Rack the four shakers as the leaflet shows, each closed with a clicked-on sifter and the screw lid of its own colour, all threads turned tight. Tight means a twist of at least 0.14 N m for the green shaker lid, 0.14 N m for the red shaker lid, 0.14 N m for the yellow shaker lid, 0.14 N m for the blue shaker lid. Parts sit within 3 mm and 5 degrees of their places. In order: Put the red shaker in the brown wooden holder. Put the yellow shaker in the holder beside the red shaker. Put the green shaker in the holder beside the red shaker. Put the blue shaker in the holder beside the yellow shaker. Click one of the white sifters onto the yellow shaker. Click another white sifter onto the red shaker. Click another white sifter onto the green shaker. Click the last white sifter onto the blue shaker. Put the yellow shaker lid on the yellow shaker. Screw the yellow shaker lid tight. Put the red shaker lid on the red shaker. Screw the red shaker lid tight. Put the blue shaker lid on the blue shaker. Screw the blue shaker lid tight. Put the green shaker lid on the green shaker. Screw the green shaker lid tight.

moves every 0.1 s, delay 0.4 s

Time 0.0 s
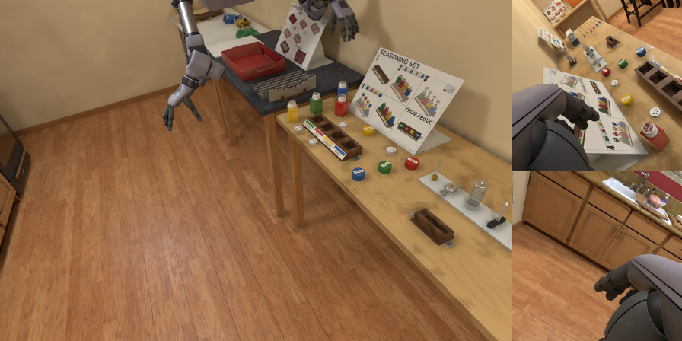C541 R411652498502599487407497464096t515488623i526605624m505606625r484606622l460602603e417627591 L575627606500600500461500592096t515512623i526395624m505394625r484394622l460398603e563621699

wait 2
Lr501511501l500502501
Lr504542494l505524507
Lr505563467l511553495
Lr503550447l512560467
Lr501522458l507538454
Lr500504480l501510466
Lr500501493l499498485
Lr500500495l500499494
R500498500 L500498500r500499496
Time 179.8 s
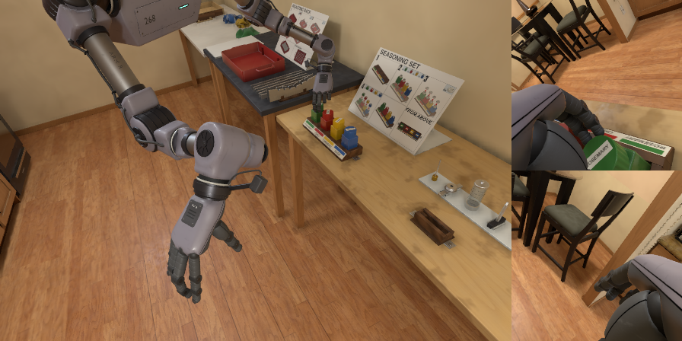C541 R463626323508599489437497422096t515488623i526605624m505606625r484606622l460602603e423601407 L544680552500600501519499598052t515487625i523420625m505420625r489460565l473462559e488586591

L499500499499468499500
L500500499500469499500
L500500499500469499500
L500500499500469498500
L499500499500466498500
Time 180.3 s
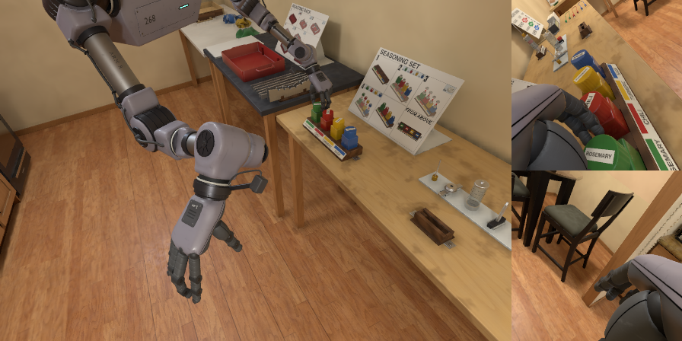C541 R463626323508599489437497422096t515488623i526605624m505606625r484606622l460602603e423601407 L544680553499600500445499583051t515486625i523420625m505420625r489460566l473462559e476581600

L499501499501461499500
L500501500501458499500
L501500500500451499500
L500500500500443500500
L500500500501439500500
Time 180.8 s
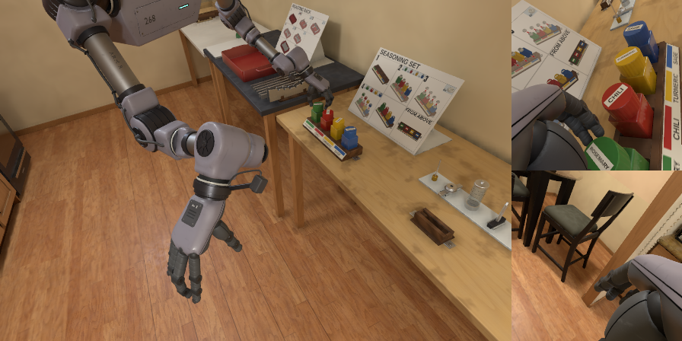C541 R463626323508599489437497422096t515488623i526605624m505606625r484606622l460602603e423601407 L544680552499600499408500540051t515486625i523420625m505420625r489460566l473462559e461590595

L500499500501440500500
L499499500502449500500
L500499499502462501500
L499500500501479501500
L500500500501492500500
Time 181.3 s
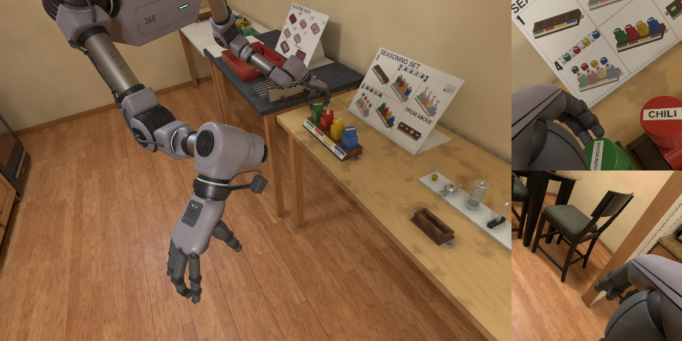C541 R463626323508599489437497422096t515488623i526605624m505606625r484606622l460602603e423601407 L544680553500600498412499452051t515486625i523420625m505420625r489460566l473462559e454604579

hold
hold
L500499500500501501500t500498500i500502500m500502500
L500500500500502501500t500495500i500505500m500505500
L500500500500504500500m500505500
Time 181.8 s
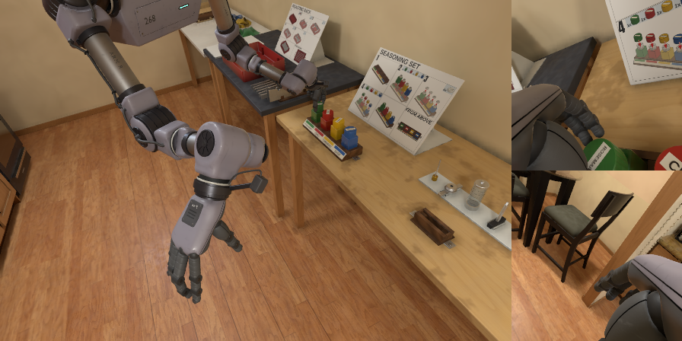C541 R463626323508599489437497422096t515488623i526605624m505606625r484606622l460602603e423601407 L544680553501600499453499412051t515486625i523420625m505420625r489460566l473462559e460611565

L500500500500505500500t500500499i500505500m500505500
L500500501501508500500i500505500m500505500
L500500501500512500500i500505500m500505500
L500500500500521499500i500504500m500505500
L500500500500532499500t500498500i500501500m500501499
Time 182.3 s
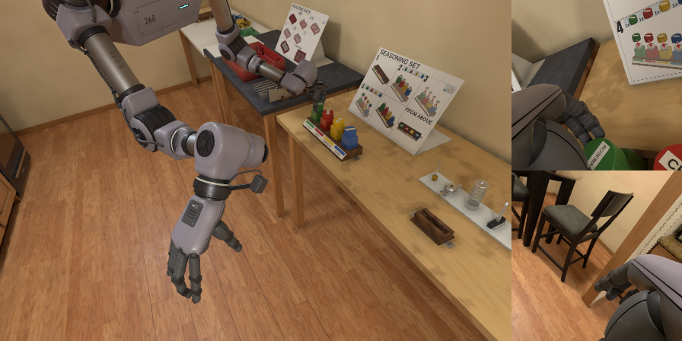C541 R463626323508599489437497422096t515488623i526605624m505606625r484606622l460602603e423601407 L544680552500600499451499413044t515484625i523424625m505424625r489460566l473462559e459611566

L500500499500544500500t501487499i500504499m500504498r500499499l500500499
L500500499500554500500t502476496i499510498m500508497r500500497l500500497
L500500500499559500500t502471493i499514496m500513495
L500500499499558500500r500500497
L500500499499551499500t502472493i499517496m500515495r500500497l500500498
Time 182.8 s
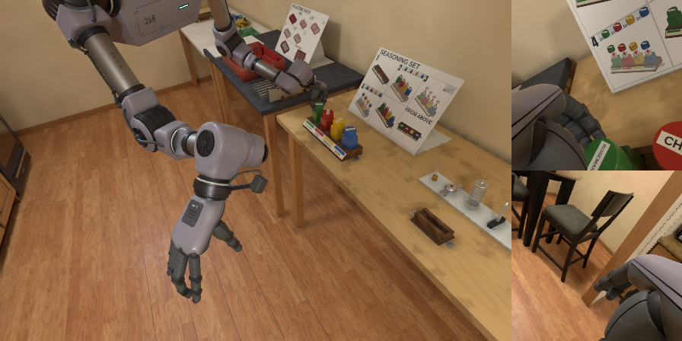C541 R463626323508599489437497422096t515488623i526605624m505606625r484606622l460602603e423601407 L544680553500600500426500433041t515485624i523429625m505430625r489460566l473462559e455608572

L500499499499542499500r500500497l500500498
L500499500499537500500r500500497l500500498
L500500500499535500500r500499497l500499498
L500500500499532500500
L500500500500532501500
